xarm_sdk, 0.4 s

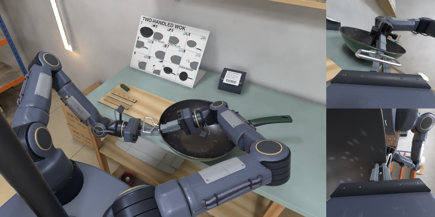R 434 -43 83, -52 78 -35, -30 22 93, 10. L 417 -18 67, 43 -90 -2, -87 -42 26, 7. Base. Camera -97 -351 746, 64 38 -67, 51 -86 0
right.set_servo_cartesian([434.3, -43.0, 83.0, 110.8, 6.7, -143.8])
right.set_gripper_position(78)
left.set_servo_cartesian([416.9, -18.4, 67.4, 93.3, -75.0, 22.1])
left.set_gripper_position(55)
base.move(0.0, 0.0, 0.0)

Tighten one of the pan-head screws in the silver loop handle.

right.set_servo_cartesian([431.4, -39.2, 81.2, 110.8, 6.6, -143.8])
right.set_gripper_position(48)
left.set_servo_cartesian([418.7, -23.3, 69.6, 92.4, -75.1, 22.9])
left.set_gripper_position(38)
base.move(0.0, 0.1, 0.0)
